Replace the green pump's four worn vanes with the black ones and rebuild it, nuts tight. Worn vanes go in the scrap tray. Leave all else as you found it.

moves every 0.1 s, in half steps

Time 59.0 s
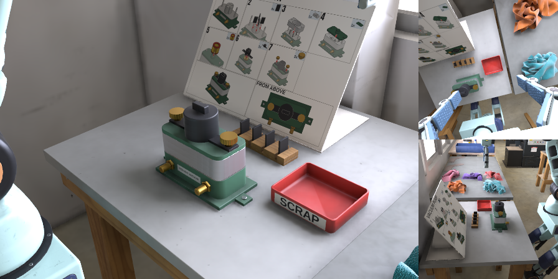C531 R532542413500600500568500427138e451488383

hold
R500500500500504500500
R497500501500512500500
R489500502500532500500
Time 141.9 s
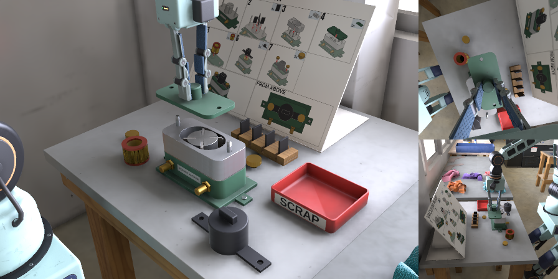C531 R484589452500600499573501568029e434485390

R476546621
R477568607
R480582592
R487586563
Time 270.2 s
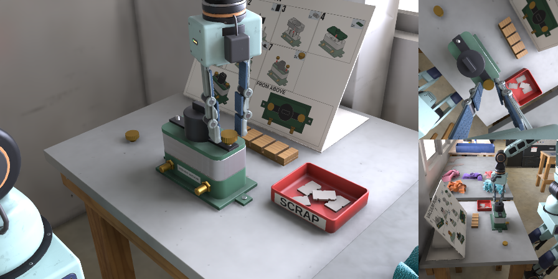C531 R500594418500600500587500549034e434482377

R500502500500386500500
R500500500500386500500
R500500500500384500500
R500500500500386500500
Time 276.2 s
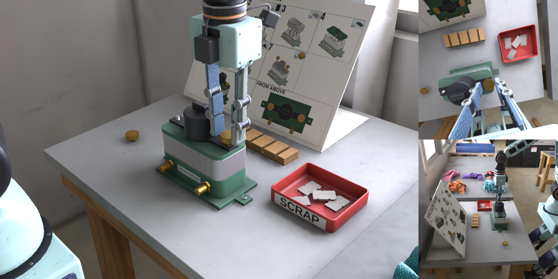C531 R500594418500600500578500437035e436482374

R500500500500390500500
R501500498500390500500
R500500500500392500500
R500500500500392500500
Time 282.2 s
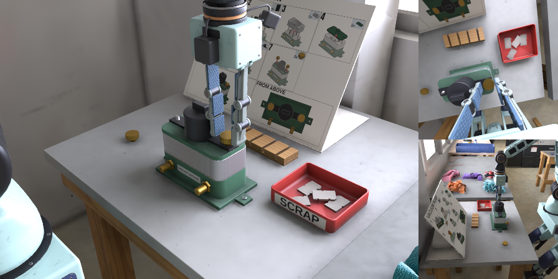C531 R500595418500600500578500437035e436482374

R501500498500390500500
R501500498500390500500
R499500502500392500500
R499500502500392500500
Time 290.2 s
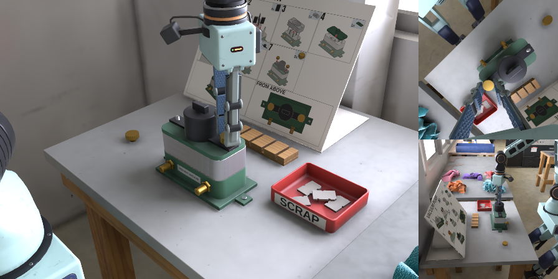C531 R500595418500600500471500596028e439483371

R500500500500596500500
R500500500500598500500
R500500500498596499500
R500500500498598499500
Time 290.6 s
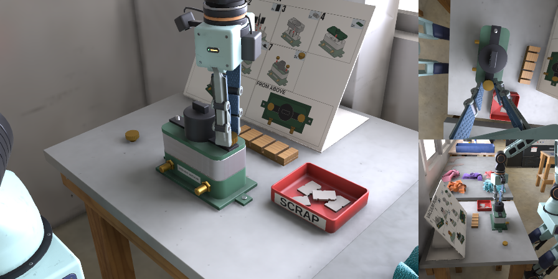C531 R500595418500600500549500587028e438482372

R500500500500600500500
R500500500500598500500
R498500499499596502500
R498500499499598502500
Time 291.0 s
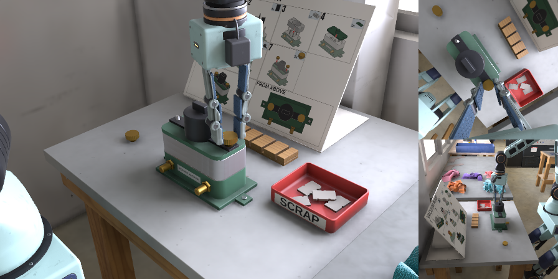C531 R500595418500600500595500530028e438482373

R498500499499596502500
R498500499499598502500
R498500499499598502500
R498500499499598502500
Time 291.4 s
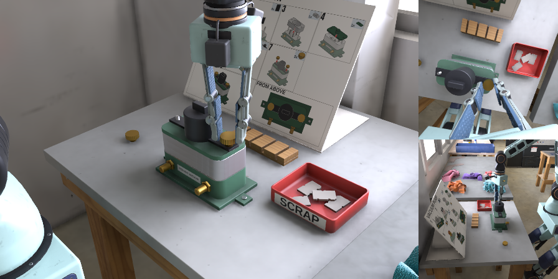C531 R500595418500600500591500458028e437482373

R498500499499598502500
R498500499499598502500
R496500499499598502500
R496500499499594502500
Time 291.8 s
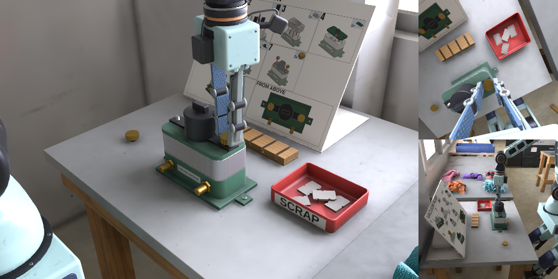C531 R500595418500600500539500408028e437482374

R496500499499578502500
R497500501499560502500
R497500501499548502500
R497500501500542500500
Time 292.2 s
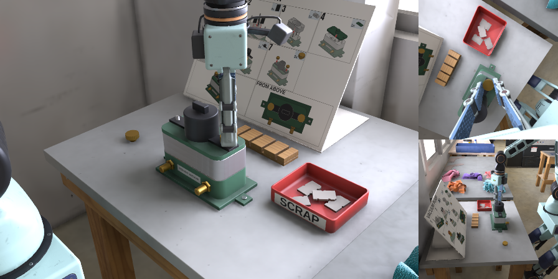C531 R501595418500600500490500401028e437482374

R497500501500540500500
R497500501499538502500
R497500501499538502500
R497500501500538500500
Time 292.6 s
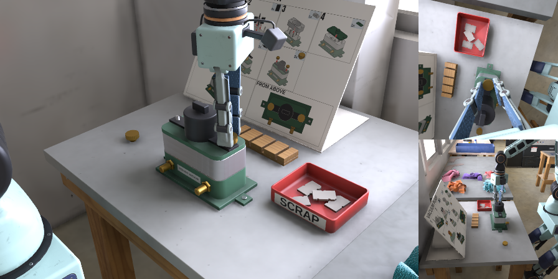C531 R500595418500600500461500408028e436482374

R497500501500538500500
R497500501500538500500
R497500501500538500500
R496500502500538500500
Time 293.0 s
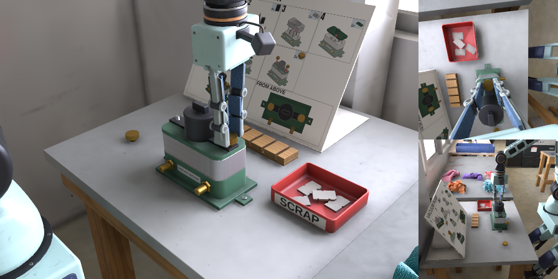C531 R500595418500600500436500423028e436482375

R496500502500540500500
R496500502500538500500
R497500501502528501500
R497500501502520501500
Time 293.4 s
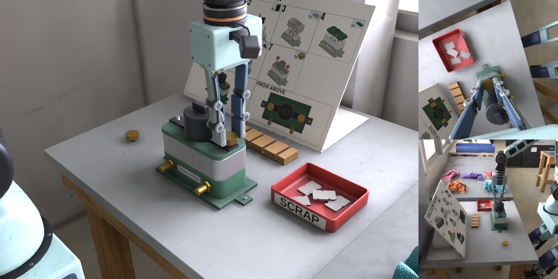C531 R500595417501600500419501441028e436482375

R497500501500516500500
R500500500500494500500
hold
hold
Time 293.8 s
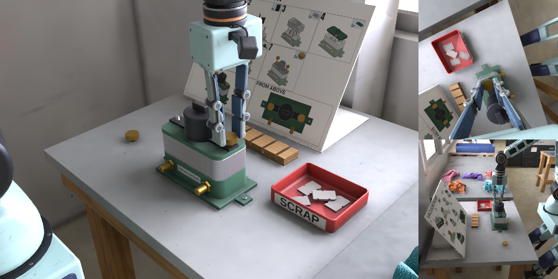C531 R500595418501600500418501443028e436482375

hold
hold
R500500500500512500500
R500500500500524500500
R500500500500522500500
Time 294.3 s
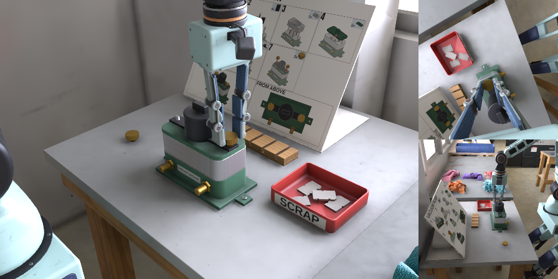C531 R500595418501600500414501449028e436482375

hold
hold
R500500500500504500510
R500500500500504500507
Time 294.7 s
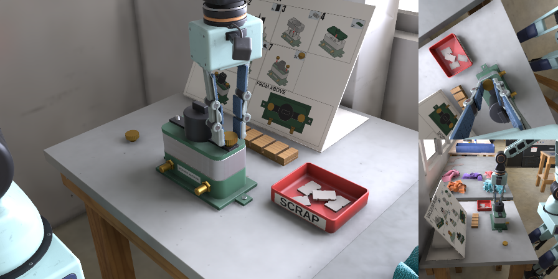C531 R500595417501600500412501452031e436482375

hold
hold
R500498500
R500490500
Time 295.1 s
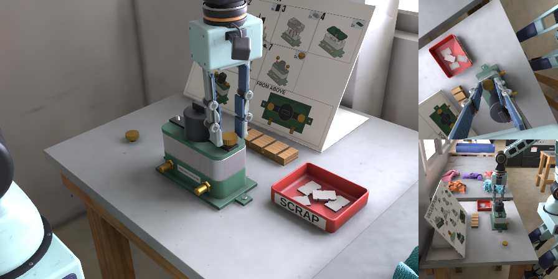C531 R500595417501600500412501453035e436482375

R499478502500498500500
R493454507500490500500
R483434515500478500500
R465436535500452500500
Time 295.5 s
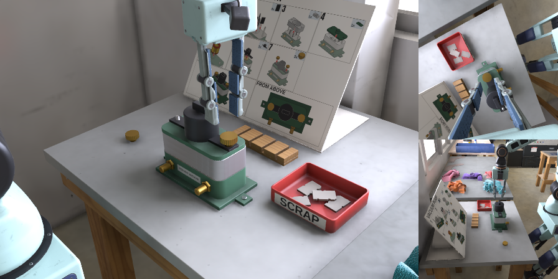C531 R498584420501600500418501442035e431481372

R446454553499426502500
R432474568499408502500
R426494573499400502509
R423512577500396500500
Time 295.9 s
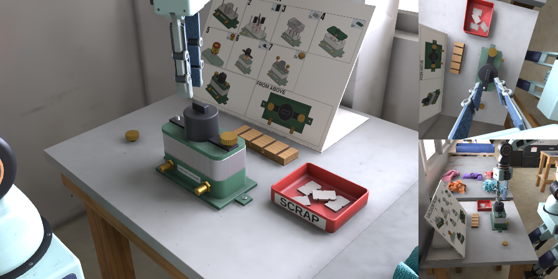C531 R483579435501600500476500403039e427481372

R423530577500396500500
R421554577499394502500
R423574577501394503500
R423584577501394503500
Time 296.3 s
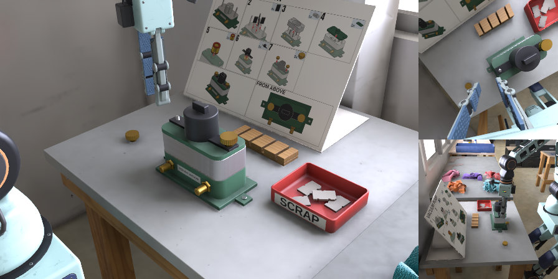C531 R466592452500600499554499416044e431482380

R426584573502398501500
R430584566502406501500
R440582559502418501500
R457568544502440501500
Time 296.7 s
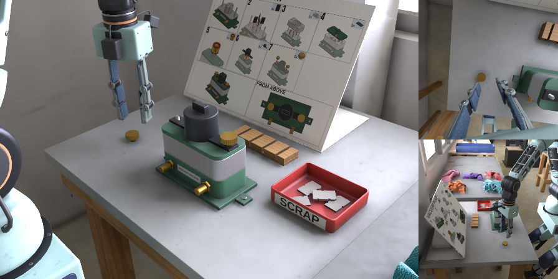C531 R451610466500600499595499467044e440488395

R472550527502464501500
R487528513503482502500
R497514505
hold
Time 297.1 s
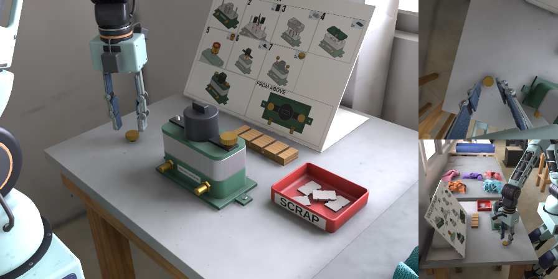C531 R448616469500600500598500479044e443491400

hold
hold
hold
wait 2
R502504501499498497500
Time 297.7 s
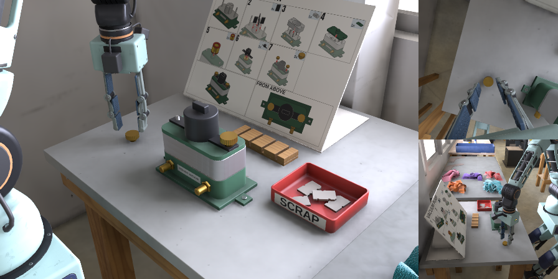C531 R449616469500600500598500479044e443491400

R503510502
R501518503500498500500
R500522500
R500518500
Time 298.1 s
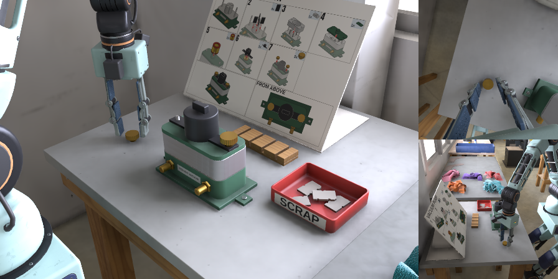C531 R449619469500600500598500480044e444492403

R500510500
hold
hold
R500500500500500500478
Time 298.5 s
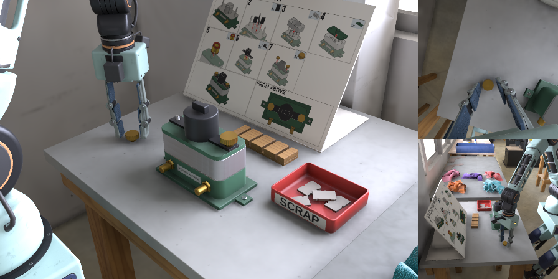C531 R449621469500600500598500480044e444493403

hold
hold
hold
hold
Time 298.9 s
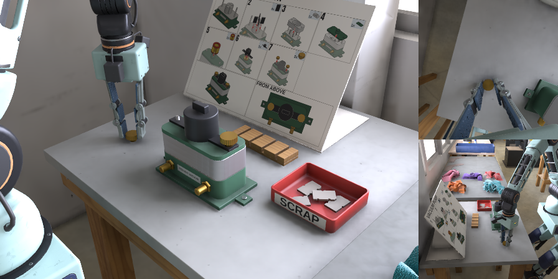C531 R449621469500600500598500480028e444493403

hold
R500500500500500500491
hold
hold
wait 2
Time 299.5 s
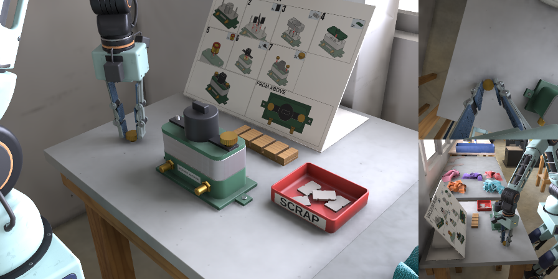C531 R449621469500600500598500480028e444493403

R501490498500498500500
R504474498500490500500
R512444489500468500500
R523420479500444500500
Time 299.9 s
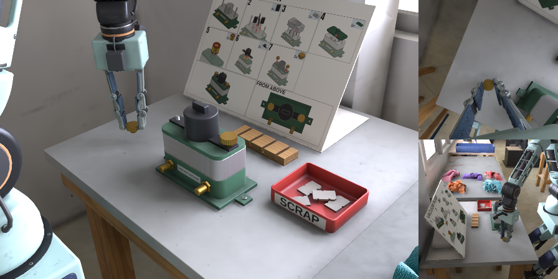C531 R451612467501600500600499498028e443490399

R531406470499420502500
R537406465499404502500
R541412463499396502500
R542422461497392501500
